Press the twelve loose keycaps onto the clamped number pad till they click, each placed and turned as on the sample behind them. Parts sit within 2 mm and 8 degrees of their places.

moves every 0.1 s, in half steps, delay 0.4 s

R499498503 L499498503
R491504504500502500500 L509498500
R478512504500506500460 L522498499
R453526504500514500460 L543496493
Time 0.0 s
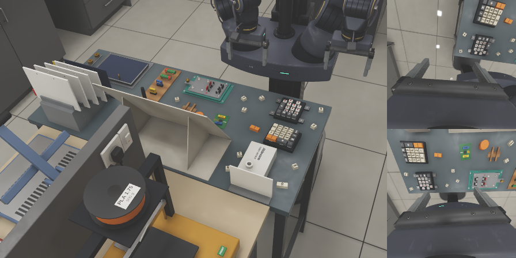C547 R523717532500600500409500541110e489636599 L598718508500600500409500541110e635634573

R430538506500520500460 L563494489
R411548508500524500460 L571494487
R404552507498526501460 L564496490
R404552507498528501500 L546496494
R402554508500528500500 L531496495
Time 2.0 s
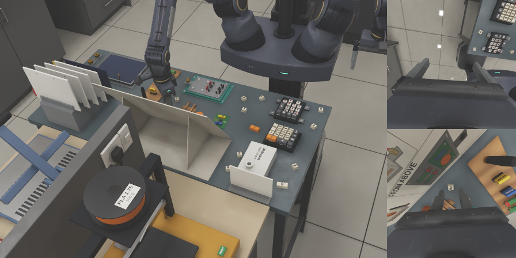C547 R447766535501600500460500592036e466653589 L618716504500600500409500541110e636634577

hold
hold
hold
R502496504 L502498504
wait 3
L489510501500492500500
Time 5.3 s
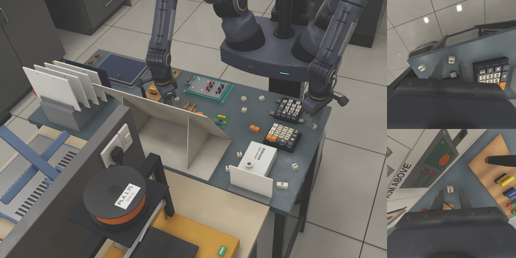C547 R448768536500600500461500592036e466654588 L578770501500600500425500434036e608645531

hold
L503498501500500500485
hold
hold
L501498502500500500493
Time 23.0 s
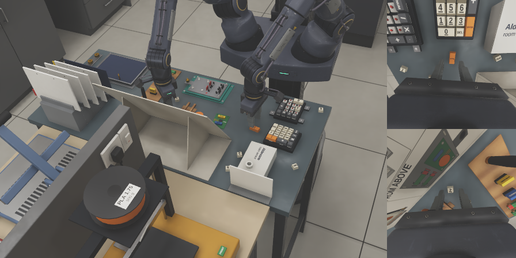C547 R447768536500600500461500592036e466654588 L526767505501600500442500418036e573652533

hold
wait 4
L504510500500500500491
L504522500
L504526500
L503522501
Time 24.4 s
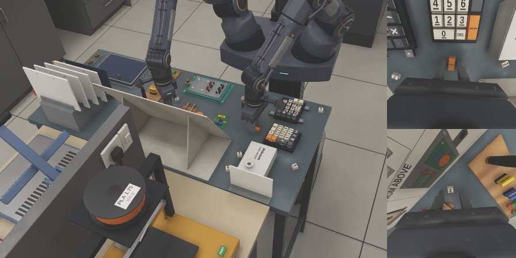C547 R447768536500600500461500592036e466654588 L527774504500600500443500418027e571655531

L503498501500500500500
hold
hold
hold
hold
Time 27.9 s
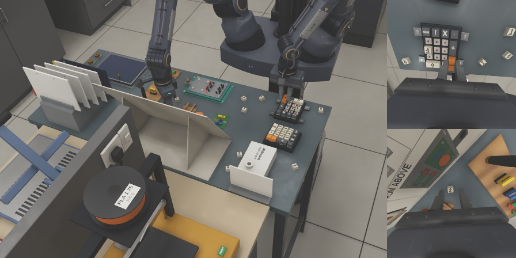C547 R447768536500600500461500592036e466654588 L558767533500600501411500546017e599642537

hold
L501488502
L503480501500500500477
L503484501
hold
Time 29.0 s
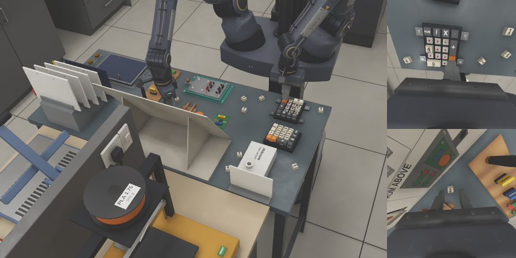C547 R447768536500600500461500592036e466654588 L558765533500600500411500546000e601641538

L503530501
L503530501502500499500
hold
hold
L503518501
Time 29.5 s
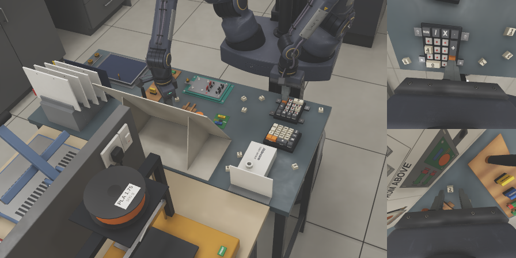C547 R448768536500600500461500592036e466654588 L558766533500600499412500547000e599641537

L499506503500498500536
L487482506500488500500
L470460512501474502500
L440462523501450502500
L413482531500428500500
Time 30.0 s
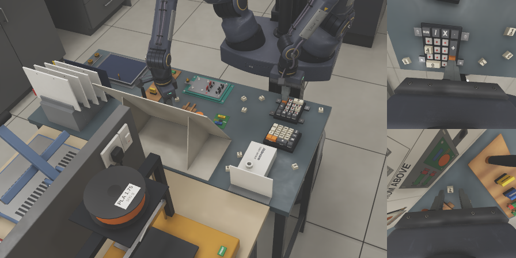C547 R447768536500600500461500592036e466654588 L558766532501600500411501546000e599642537

L397494534500416500500
L396500537500412500500e408510525
Re493504503 L401506534498416501500e411516528
L413514531498424501500
L441526521501448502500
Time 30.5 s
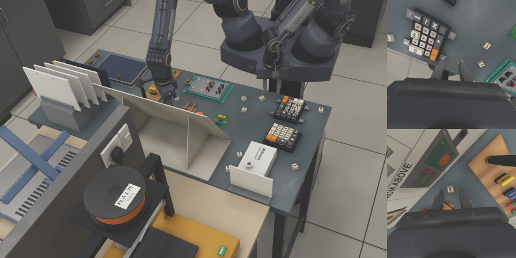C547 R447768536500600500461500592036e466654588 L540760538500600500400500497036e588640544

L474534510501476502500
L496530502
L501518502
L503508501
hold
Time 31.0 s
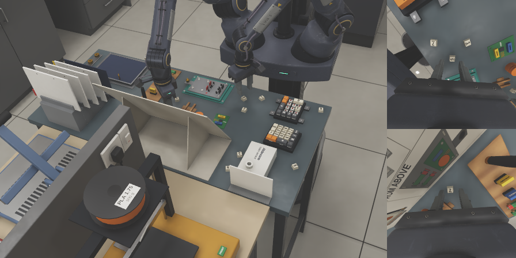C547 R447768536500600500461500592036e465654589 L520765545501600500417501444036e569645549

hold
L504512500500500500491
L504522500
L504526500
L504522500
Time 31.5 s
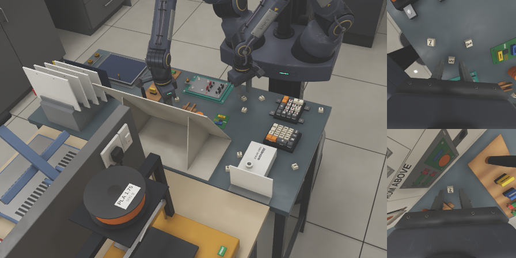C547 R447768536500600500461500592036e465654589 L520768545500600500417500444036e567646549

L503512501
hold
hold
L503500501500500500485
hold
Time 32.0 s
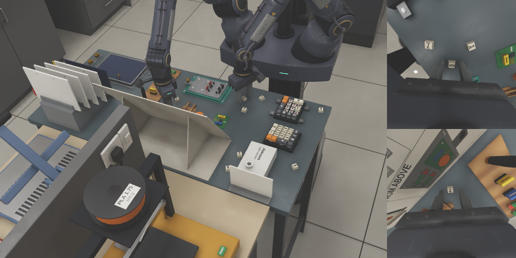C547 R447768536500600500461500592036e465654589 L521774545501600500417501444029e563649548

hold
hold
L503500501500500500493
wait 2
L503488501
L503472501
L503448501498502501500
L508432498500510500500
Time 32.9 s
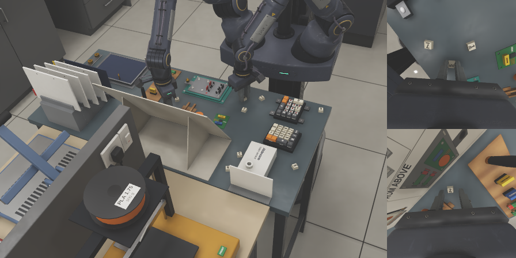C547 R447768536500600500461500592036e465654589 L521774545501600500417501444017e563649548

L527444487500542500500
L545466477500576500500
L554484473500592500500
L555494472500594500500
L554498473500594500500e558506454
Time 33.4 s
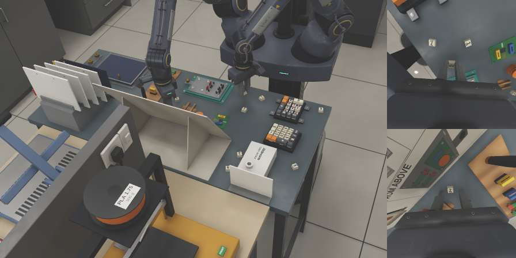C547 R447768536500600500461500592036e465654589 L521762544500600500413500450017e574643549

L554500473500594500500
L555500470500596500500
L554500473500596500500
L554500473499596498500
L554500473499598498500
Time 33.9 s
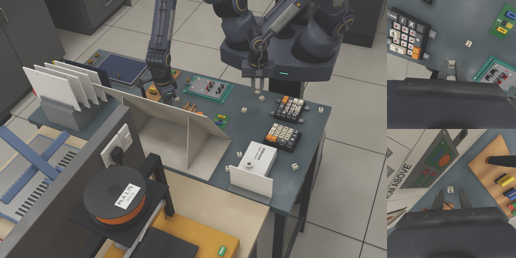C547 R447768536500600500461500592036e465654589 L535759537500600500405500532017e590643538

L554498473500596500500
L554498473500594500500
L553502476500592500500
L549508477500586500500
L540518482500570500500
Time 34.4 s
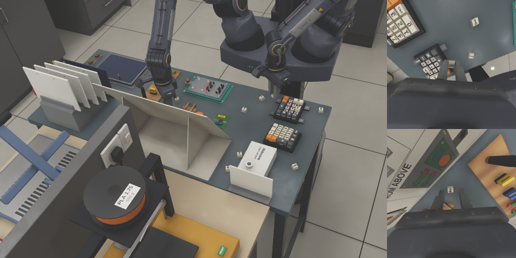C547 R447768536500600500461500592036e465654589 L549759529500600500466500594017e606644532

L527526487499548498500
L513524494499526498500
L504518498500510500500
hold
L501502502
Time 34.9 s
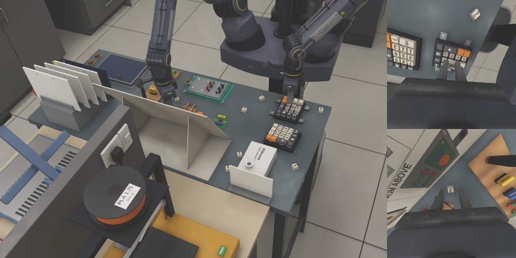C547 R448768536500600500461500592036e465654589 L562762523500600500540500592017e616647529

hold
hold
L501502502
L501506502
L501510502
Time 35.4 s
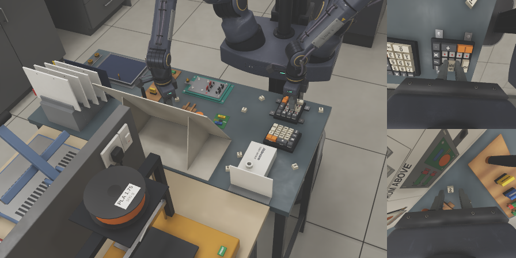C547 R448768536500600500461500592036e465654589 L563765522500600500547500588017e615649527

L501510502498500501510
L501506502498500501506
hold
L501498502
hold
hold
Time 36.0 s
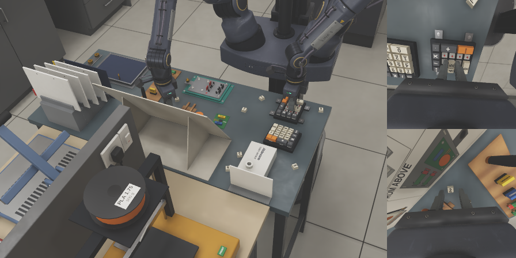C547 R448768536500600500461500592036e465654589 L563767522500600500547500589017e614649526

L501496502
L503488501
L504480500
hold
L503494501
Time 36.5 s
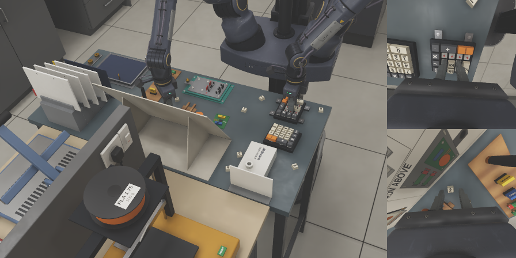C547 R448768536500600500461500592036e465654589 L563768522500600500547500588023e614649526

hold
L501498502500500500477
hold
hold
hold
hold
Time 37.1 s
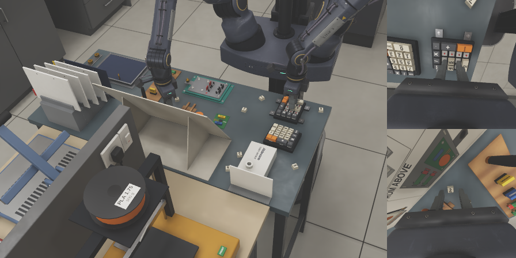C547 R448768536500600500461500592036e465654589 L563765522500600500547500588023e615648528

hold
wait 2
L500506500
L500516500
L501522502
L503524501e493518479
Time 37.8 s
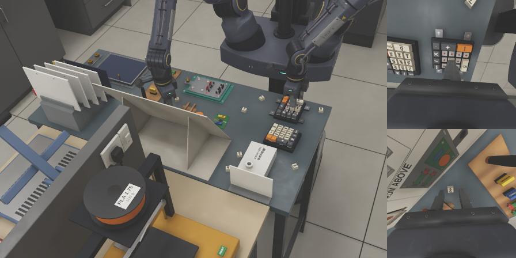C547 R448768536500600500461500592036e465654589 L563765522500600500547500588000e615648528

L503530501e492522477
Le489518481
hold
hold
L503516501
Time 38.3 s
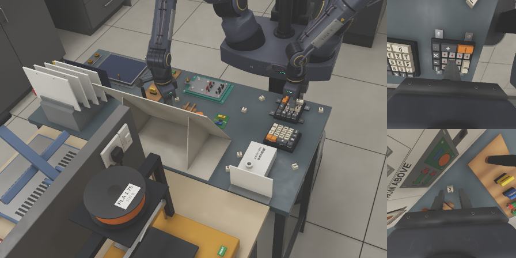C547 R448768536500600500461500592036e465654589 L563766522500600499547501588000e615649526

L500502500503500501540
L488478488503500501540
L469456470502500504540
L442460450503500505540
L421480429503498507540
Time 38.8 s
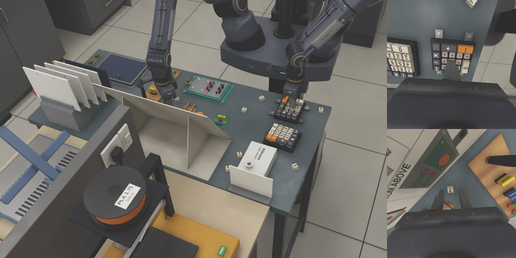C547 R447768536500600500461500592036e465654589 L563766522500600500547500588000e615649526

L409492418503498507532
L409494418502498508500
L407494417502498510500
L407494417502500510500
L410496418503500507500
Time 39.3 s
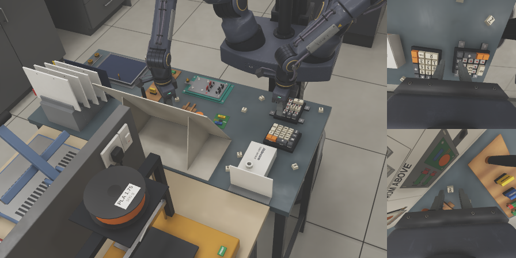C547 R447768536500600500461500592036e465654589 L546759506496600503546499589047e610655520

L408498419503498507500
L411508422502498510500
L424518431502498508500
L453530456
L481540482499500503500e482542489
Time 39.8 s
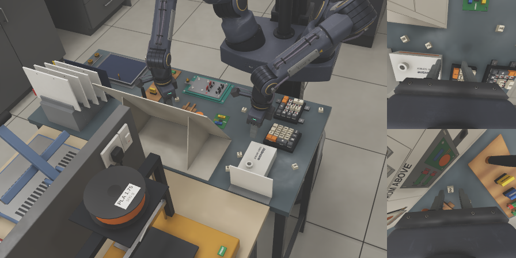C547 R448768536500600500461500592036e465654589 L523758486489599507545499589050e598667511

L497534497e498528490
L502520499
L503508501
hold
hold
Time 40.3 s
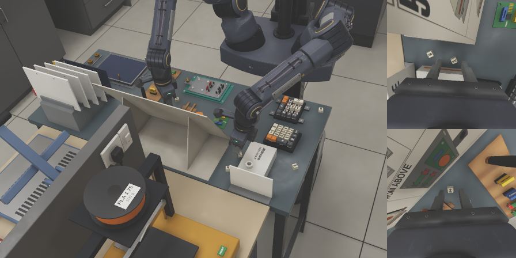C547 R447768536500600500461500592036e465654589 L509766474485598508544499590050e584684505

L503510501
L503522501
L501526502
L499522503
L499512503
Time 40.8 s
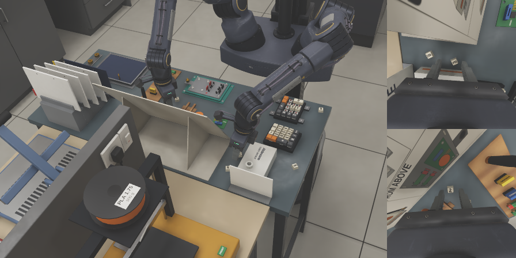C547 R447768536500600500461500592036e465654589 L509768474485598508544500590050e584685505

hold
hold
L501498502500500500462
hold
hold
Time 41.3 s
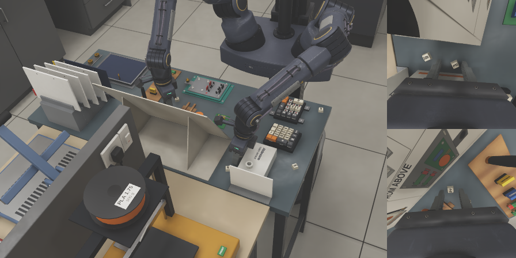C547 R447768536500600500461500592036e465654589 L509773474485599508544500590050e583687504

hold
hold
hold
hold
L503500501498500501493
hold
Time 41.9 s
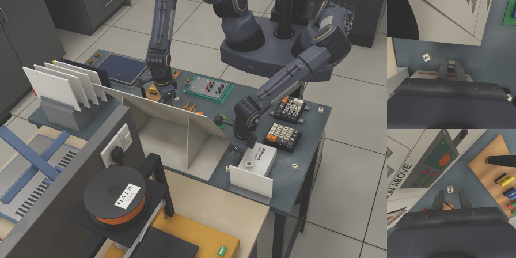C547 R447768536500600500461500592036e465654589 L509773474485599508544500590017e583687504

hold
L503500501500500500504
hold
hold
L501486502
